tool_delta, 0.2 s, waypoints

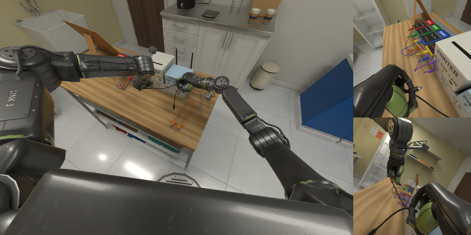R 9 453 487, -64 75 18, -64 -65 41, 0, tips 18 39 107, 20 51 109, 7 46 63, -10 43 56, -22 42 51. L -156 457 508, 27 92 30, 92 -15 -37, 0, tips 17 -36 106, 19 -55 108, 7 -45 63, -10 -43 56, -22 -42 51. Base. Head 7 57. Camera 603, 0 84 54, 100 0 0

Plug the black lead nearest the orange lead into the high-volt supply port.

R496504501497498502501t501512493i501490493m500500500r500500500l500500500 L495489529500502497500t504480487i503519486m500500500r500500500l500500500
